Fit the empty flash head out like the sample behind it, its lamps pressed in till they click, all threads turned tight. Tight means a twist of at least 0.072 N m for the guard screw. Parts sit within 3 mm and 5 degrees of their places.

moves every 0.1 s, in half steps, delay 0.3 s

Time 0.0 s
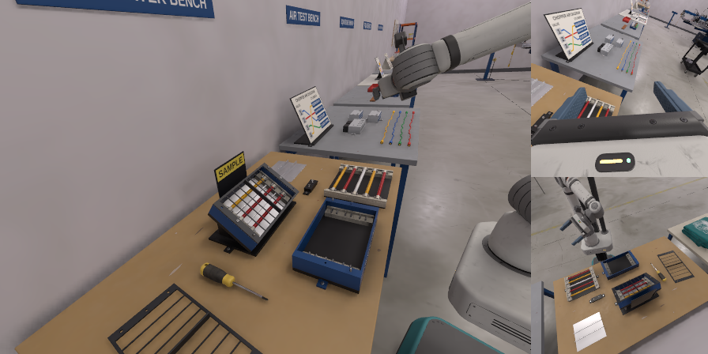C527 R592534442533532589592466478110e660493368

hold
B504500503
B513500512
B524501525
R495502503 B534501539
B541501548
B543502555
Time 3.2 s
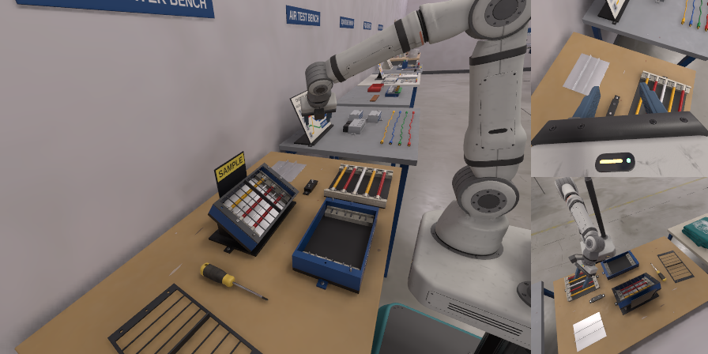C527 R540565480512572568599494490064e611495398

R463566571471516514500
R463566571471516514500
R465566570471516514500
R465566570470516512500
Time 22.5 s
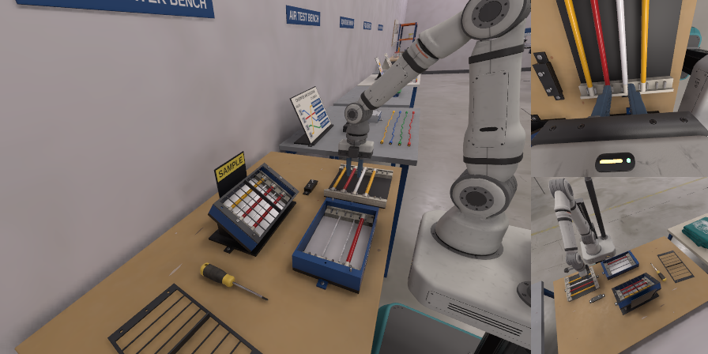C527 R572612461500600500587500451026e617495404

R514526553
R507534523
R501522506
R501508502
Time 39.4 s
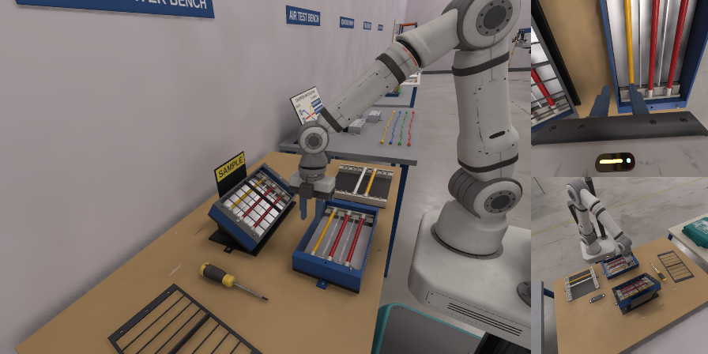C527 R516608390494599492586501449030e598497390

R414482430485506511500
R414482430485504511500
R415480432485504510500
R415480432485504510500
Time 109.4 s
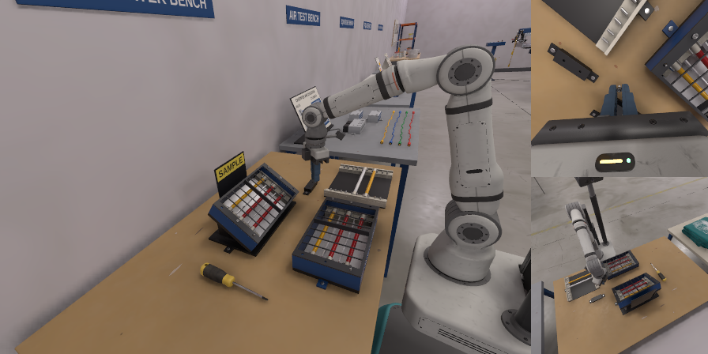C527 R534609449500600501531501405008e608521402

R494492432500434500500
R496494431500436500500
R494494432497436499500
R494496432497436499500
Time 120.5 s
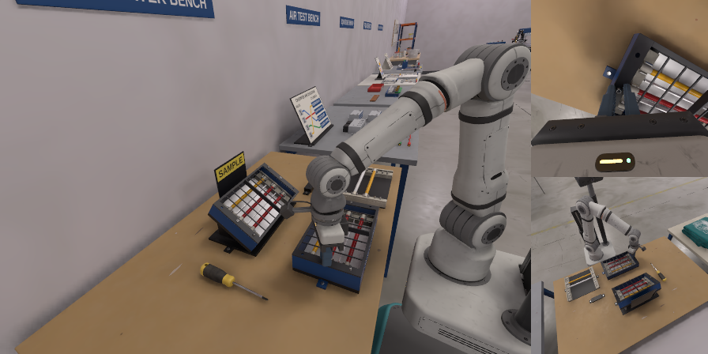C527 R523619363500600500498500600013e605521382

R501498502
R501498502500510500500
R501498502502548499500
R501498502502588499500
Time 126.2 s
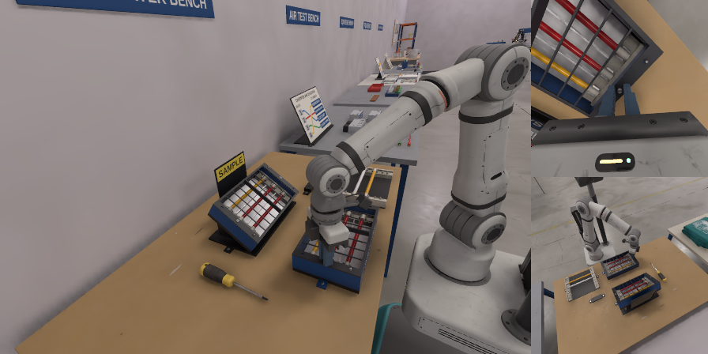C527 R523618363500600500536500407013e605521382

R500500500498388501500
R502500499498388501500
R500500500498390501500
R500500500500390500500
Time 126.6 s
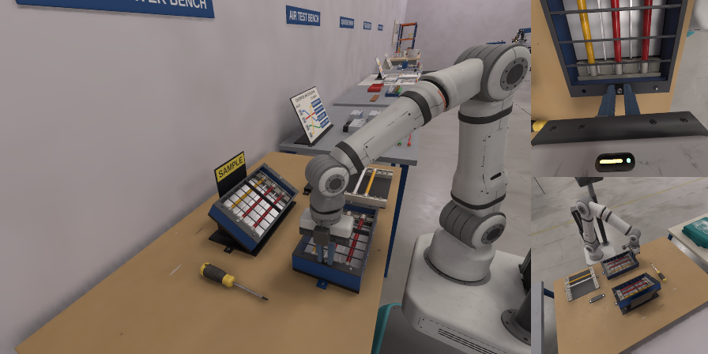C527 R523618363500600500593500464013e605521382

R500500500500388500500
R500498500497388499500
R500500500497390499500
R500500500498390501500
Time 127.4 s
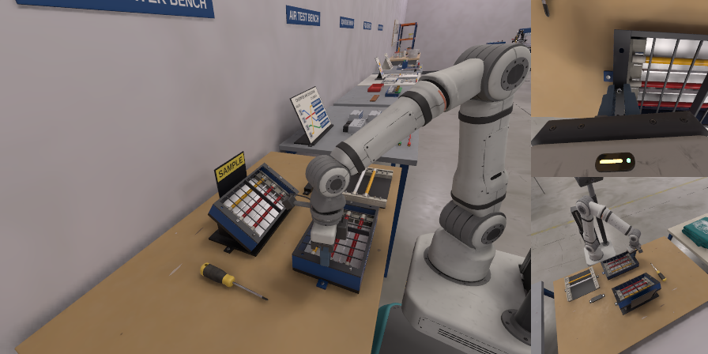C527 R523618363500600500527500596013e605521382

hold
hold
R500500500500500500487
hold
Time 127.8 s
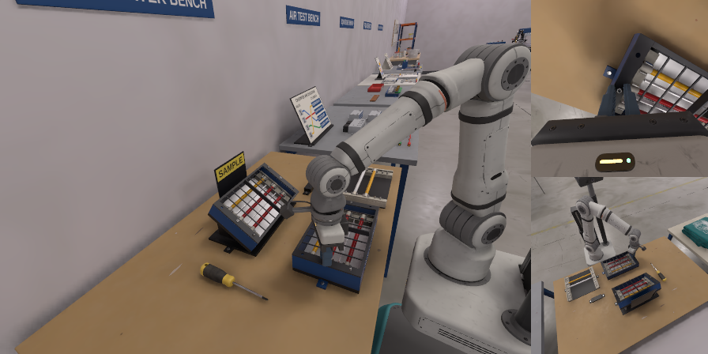C527 R523618363500600501498499600013e605521382

hold
hold
R500500500500526500500
R500500500500570500500
R501500502502600499500
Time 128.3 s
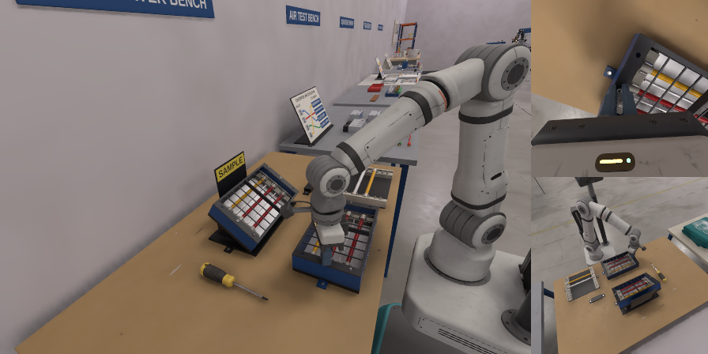C527 R523618363500600500497500600008e605521382

R501498502502610499500
R501498502502612499500
R501498502503610501500
R501498502503610501500
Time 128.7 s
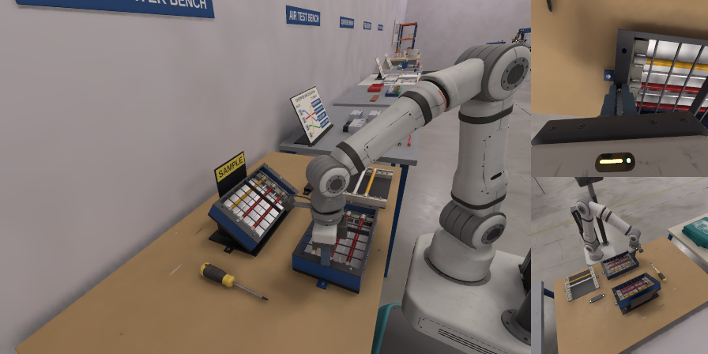C527 R523618363500600500541500591008e605521382

R501498502502612499500
R501498502502612499500
R501498502504610498500
R501498502504610498500
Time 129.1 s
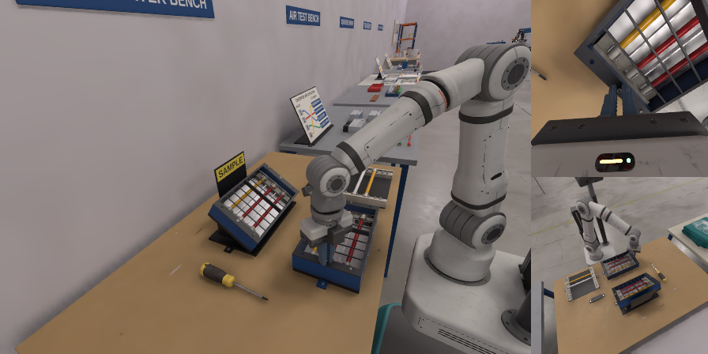C527 R523618363499600500595501531008e606521382

R501498502502612499500
R501498502502612499500
R501498502502610499500
R501498502503610501500
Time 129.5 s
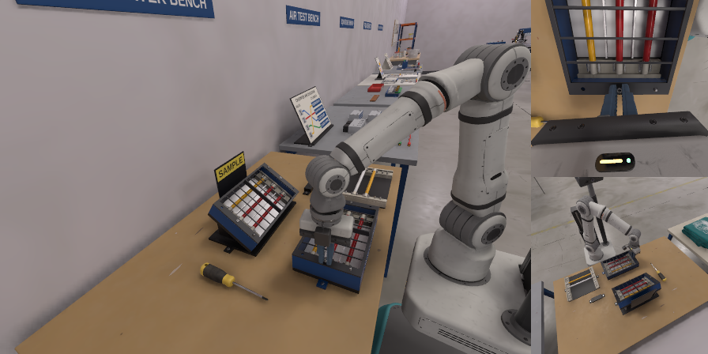C527 R523618363500600500587500450008e605521382

R501498502503612501500
R501498502502612499500
R501498502502610499500
R501498502502610499500
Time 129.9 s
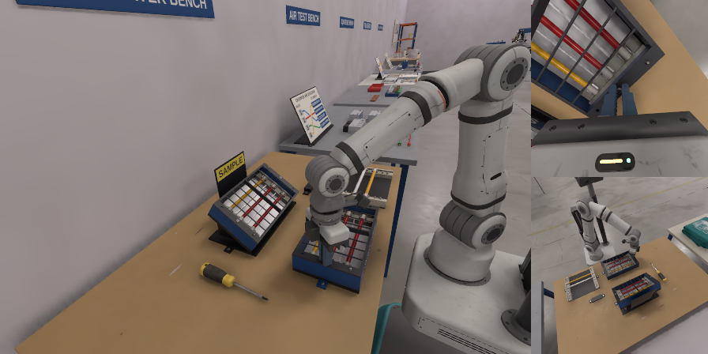C527 R523618363500600500521500402008e605521382

R501498502502610499500
R501498502502612499500
R501498502504612500500
R500498500504610500500
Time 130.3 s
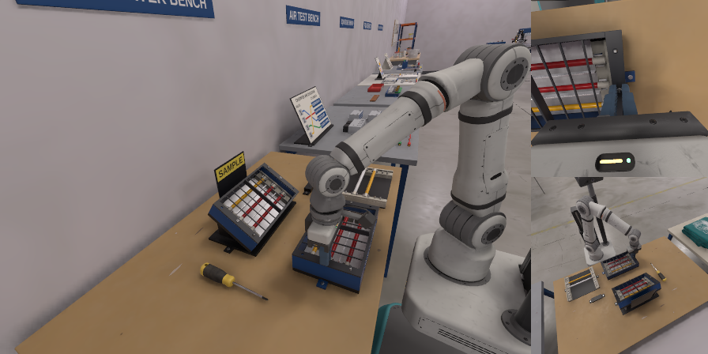C527 R523618363500600500441500419008e605521382

R500498500502610499500
R500498500500612500500
R500498500503612501500
R500498500503610501500
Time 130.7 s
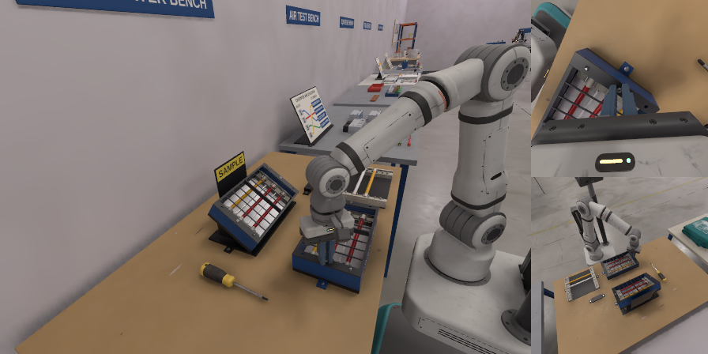C527 R523618363500600500401500489008e605521382

R500498500503610501500
R500498500502586499500
R500498500500542500500
hold
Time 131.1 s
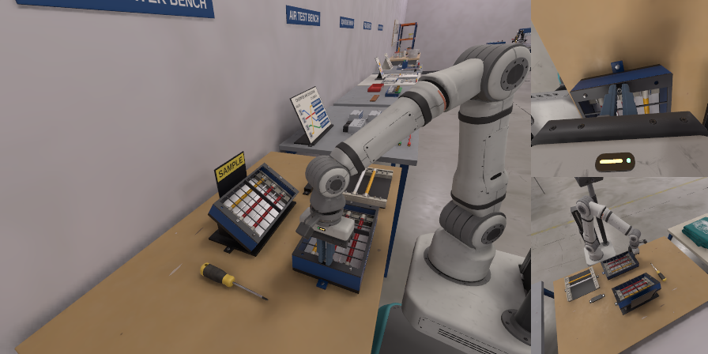C527 R523618363500600500425500567008e605521382

hold
R500498500500500500500
hold
R500498500500500500510
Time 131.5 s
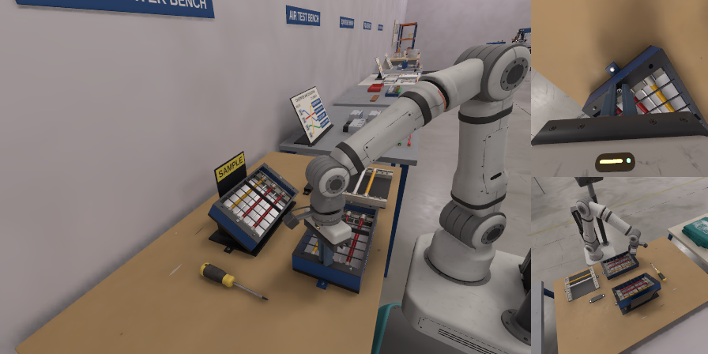C527 R523618363500600500457500590008e605521382

R500498500500500500505
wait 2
R501500502500474500500
R501500502500430500500
R500500500498400501500
R499500498497392499500
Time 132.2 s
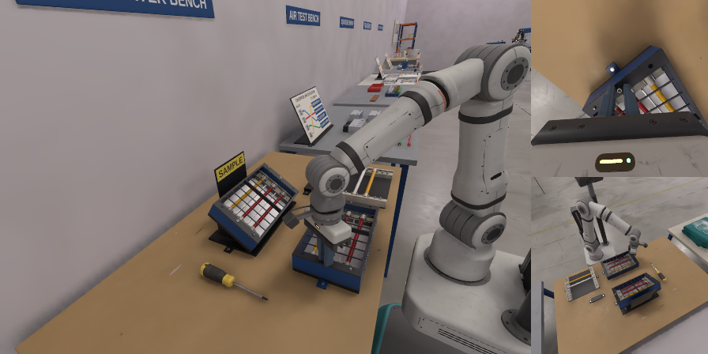C527 R523618363500600500457500590013e605521382

R500500500497390499500
R500500500498388501500
R500498500498388501500
R502498499500388500500
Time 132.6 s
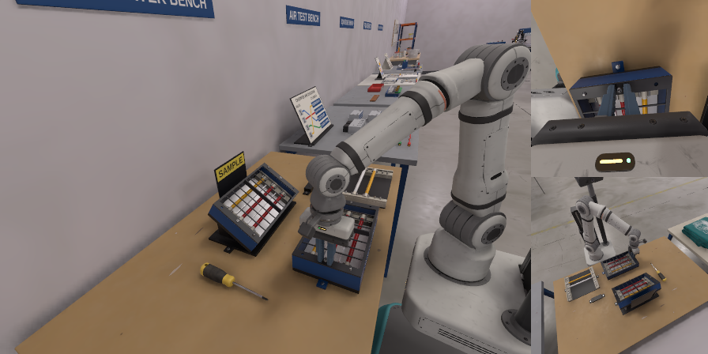C527 R523618363500600500411500546013e605521382

R500500500500390500500
R500500500497390499500
R500500500497388499500
R500500500498388501500
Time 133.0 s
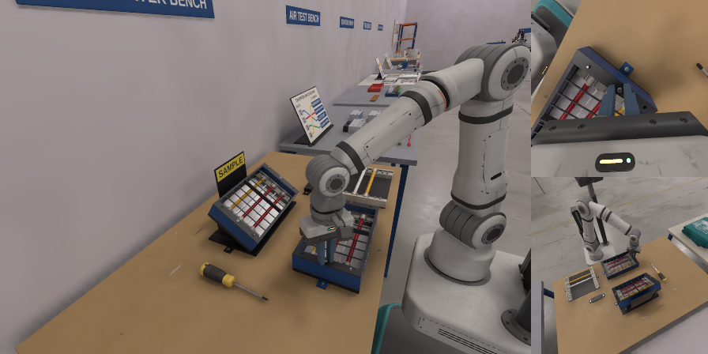C527 R523618363500600500407500464013e605521382

R500500500498390501500
R500500500499390498500
R500500500499388498500
R500500500498388501500
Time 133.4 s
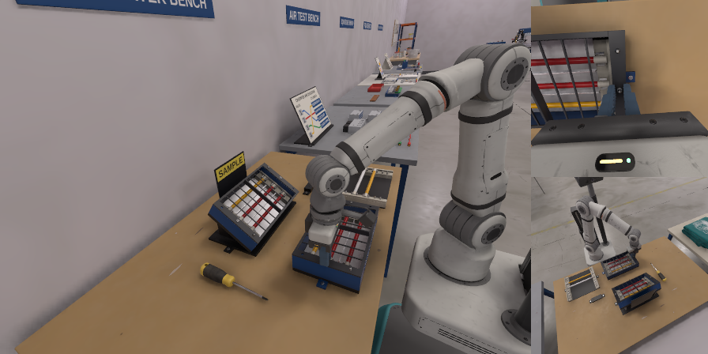C527 R523618363500600500464500407013e605521382

R501498502498390501500
R501498502498390501500
R500500500497388499500
R500500500497388499500
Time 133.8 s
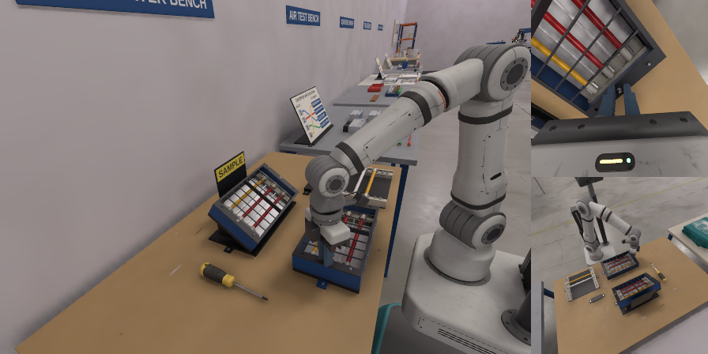C527 R523618363500600500545500411013e605521382

R500500500498390501500
R500500500498390501500
R500500500500388500500
R500500500500388500500
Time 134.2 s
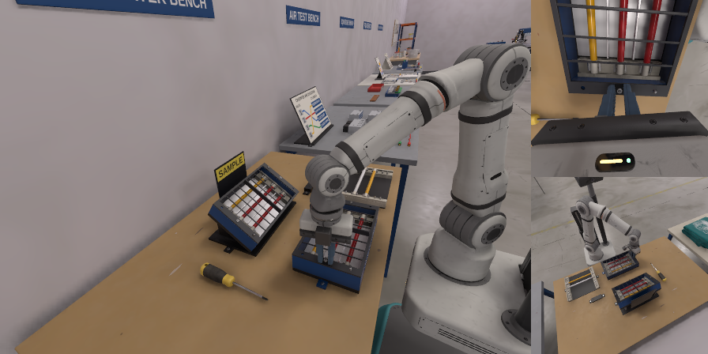C527 R523618363500600500596500474013e605521382

R502500499498390501500
R500500500498390501500
R500500500497388499500
R500498500497388499500
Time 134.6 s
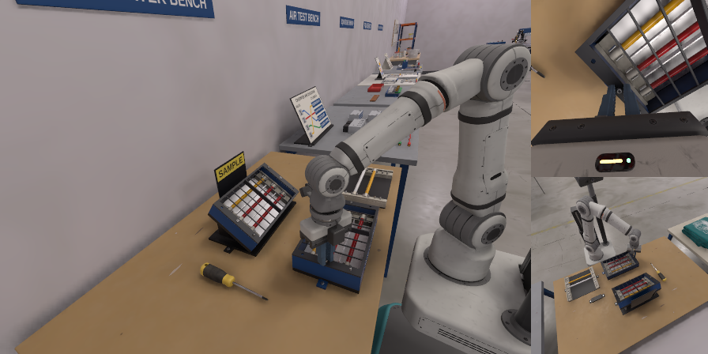C527 R523618363500600501584499554013e605521382

R500498500498414501500
R500500500500458500500
R500500500500490500500
hold
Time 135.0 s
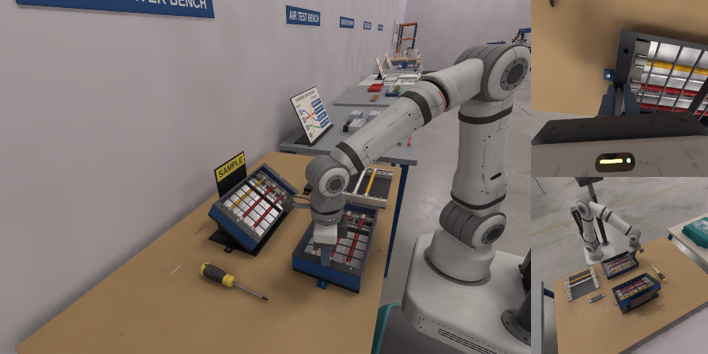C527 R523618363500600500516500599013e605521382

hold
R500500500500500500487
hold
hold
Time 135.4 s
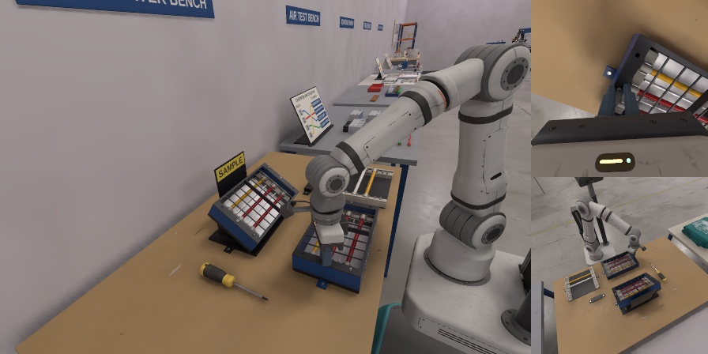C527 R523618363500600500498500600013e605521382

hold
hold
hold
R501500502500526500500
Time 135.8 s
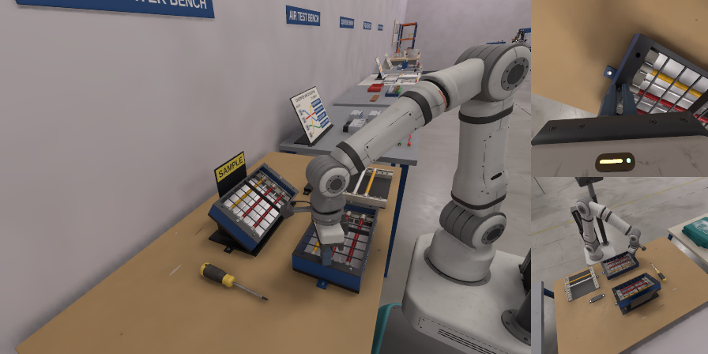C527 R523618363500600500498500600008e605521382

R501500502502570499500
R501500502502600499500
R501500502503610501500
R501500502503612501500
R501500502502612499500
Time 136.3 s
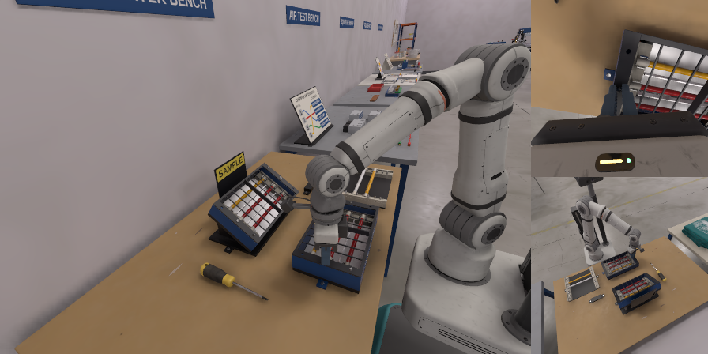C527 R523618363500600500531500595008e605521382

R501500502502612499500
R501500502504612498500
R501500502504612498500
R501500502502612499500
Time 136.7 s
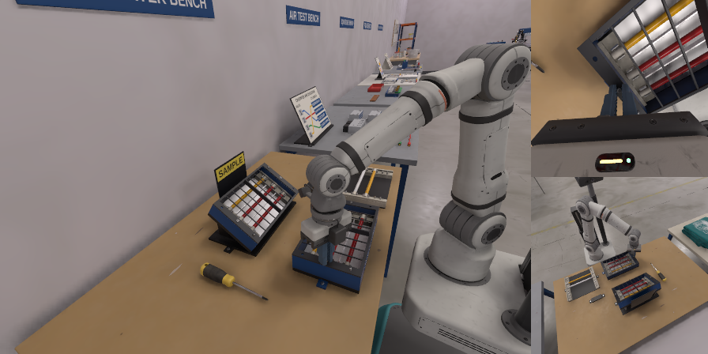C527 R523618363500600500591501541008e606521382

R501500502502612499500
R501500502502612499500
R501500502502612499500
R501500502502610499500
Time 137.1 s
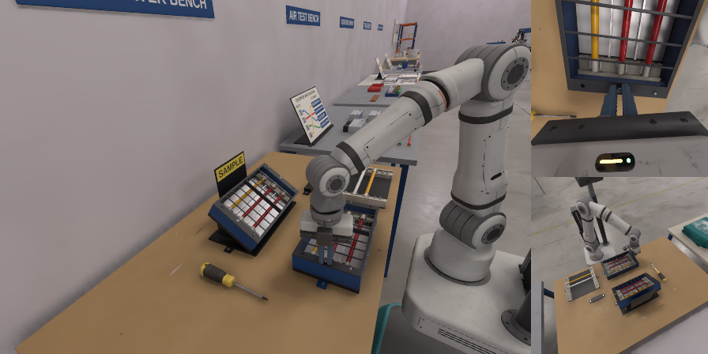C527 R523618363500600500591500459008e605521382

R501500502502610499500
R501500502502612499500
R501498502504612498500
R501498502504612498500
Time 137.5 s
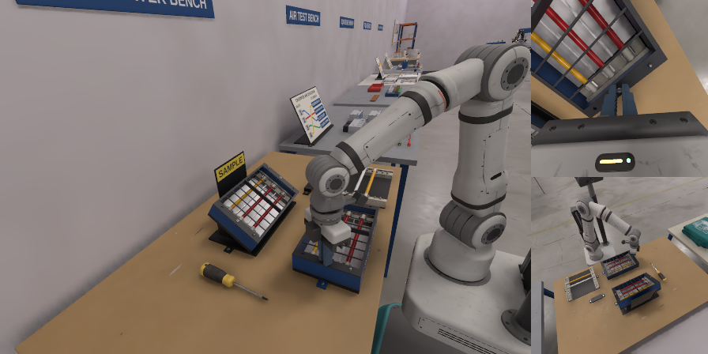C527 R523618363500600500531500405008e605521382

R501498502503610501500
R501498502503610501500
R501498502502612499500
R501498502502612499500
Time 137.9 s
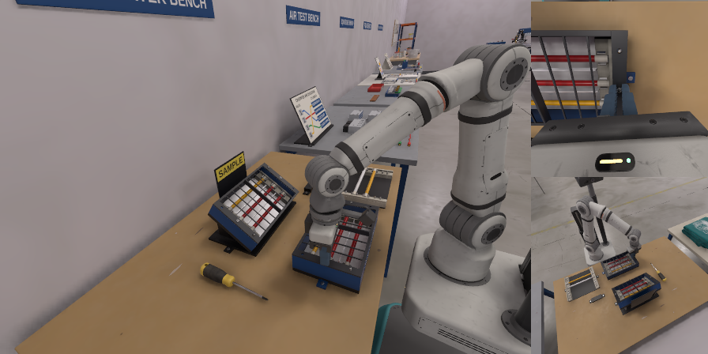C527 R523618363500600500450500414008e605521382

R501498502503610501500
R501498502503610501500
R501498502502612499500
R500498500502612499500
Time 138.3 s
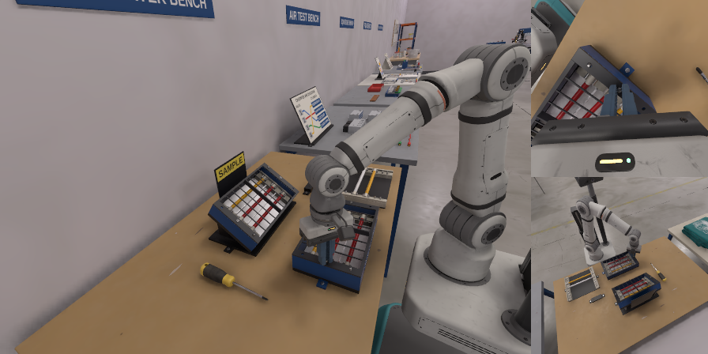C527 R523618363500600500402500480008e605521382

R500498500502610499500
R500498500503610501500
R500498500503586501500
R500498500502542499500
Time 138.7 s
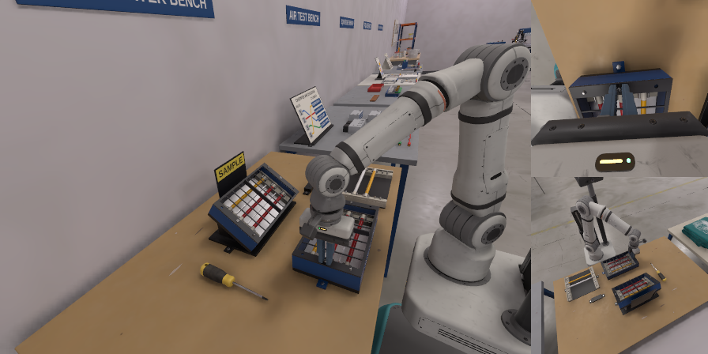C527 R523618363500600500419500559008e605521382

hold
hold
hold
hold
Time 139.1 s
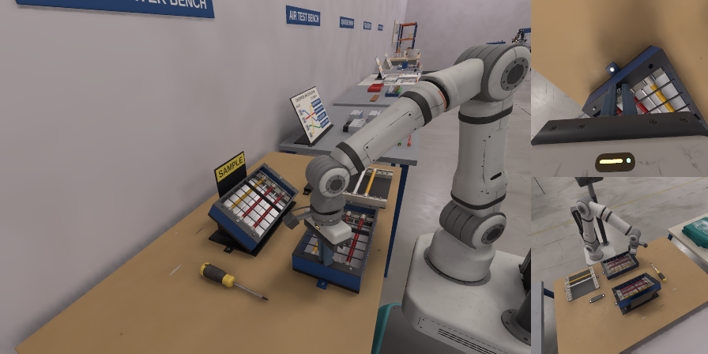C527 R523618363500600500457500590008e605521382

hold
R501496502
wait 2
R501496502500500500510
R501496502500500500505
hold
R500500500
hold
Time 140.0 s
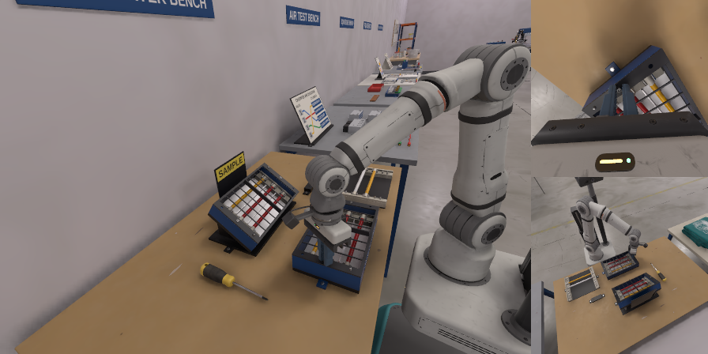C527 R523618363500600500457500590014e605521382

hold
R500500500500476500500
R500500500500434500500
R500500500498402501500
R500500500497392499500
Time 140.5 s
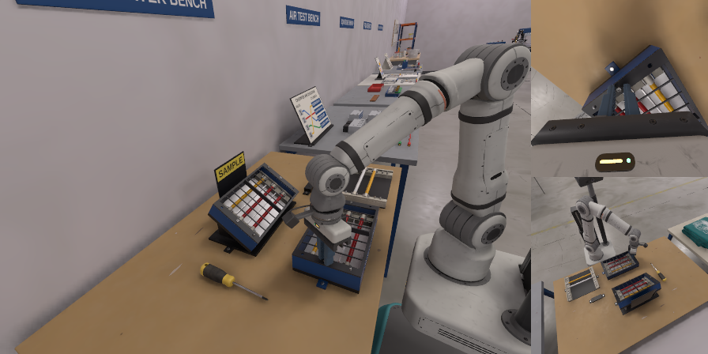C527 R523618363500600500457500590013e605521382

R500500500497392499500
R500500500498392501500
R500500500498392501500
R500498500498392501500
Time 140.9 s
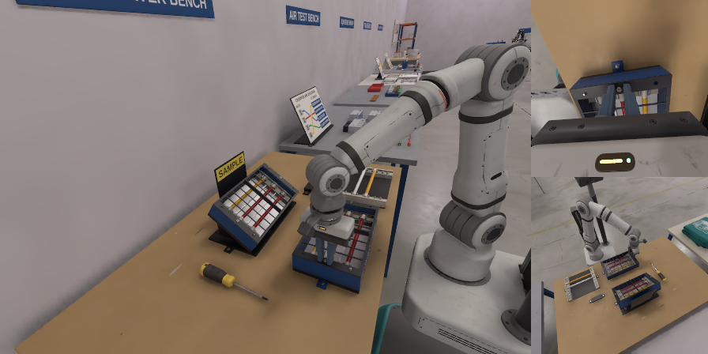C527 R523618363500600500412500547013e605521382

R500500500499392498500
R502500499499392498500
R500500500498390501500
R500500500498390501500
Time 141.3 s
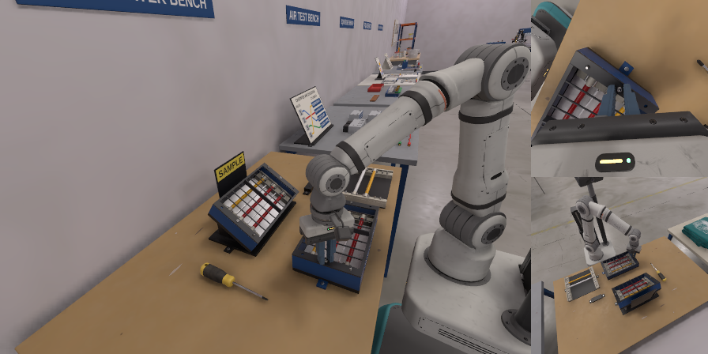C527 R523618363500600500405500468013e606521382

R500498500497392499500
R500500500497392499500
R500500500498392501500
R500500500500392500500
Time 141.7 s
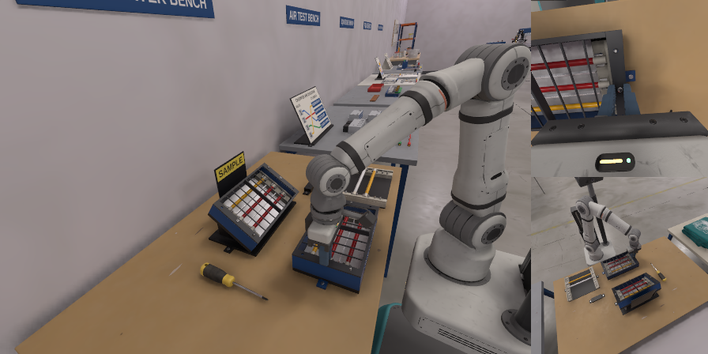C527 R523618363500600500459500409013e606521382

R500500500500392500500
R500500500498392501500
R500498500497392499500
R500498500497392499500
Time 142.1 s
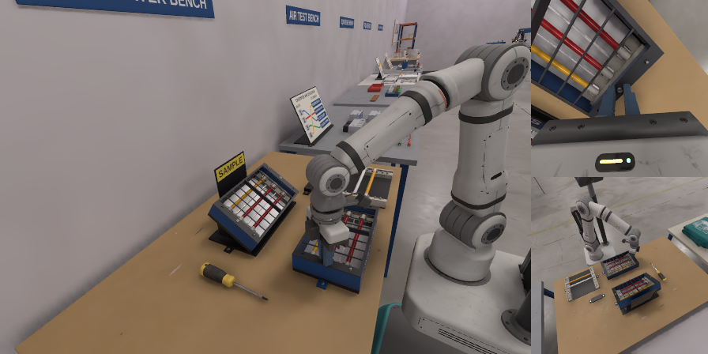C527 R523618363500600500538500407013e605521382

R500500500498392501500
R500500500498392501500
R500500500500390500500
R500500500500390500500
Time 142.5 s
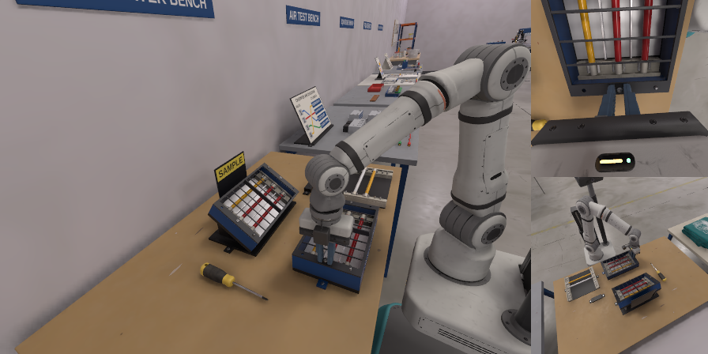C527 R523618363500600500593500464013e605521382

R502500499498392501500
R500500500497392499500
R500500500497392499500
R500500500498392501500
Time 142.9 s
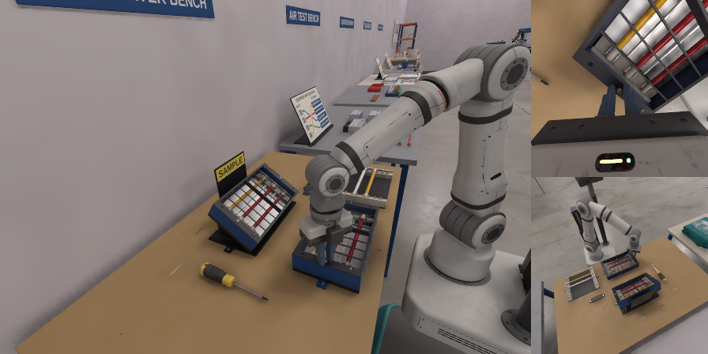C527 R523618363500600501590500544013e605521382

R500500500498408501500
R500500500498436501500
R500500500500464500500
R501500502500486500500
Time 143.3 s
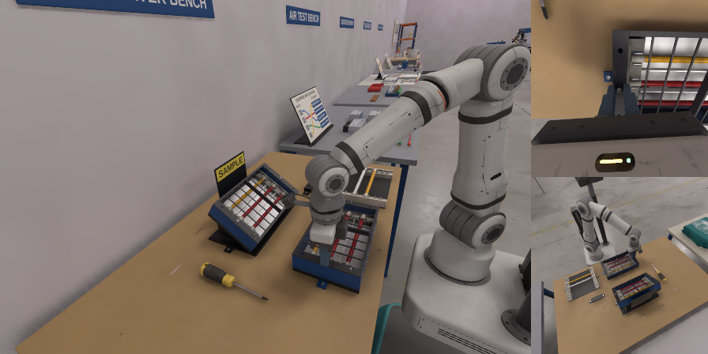C527 R523618363500600500530500595013e605521382

R500500500
hold
hold
R500500500500500500487
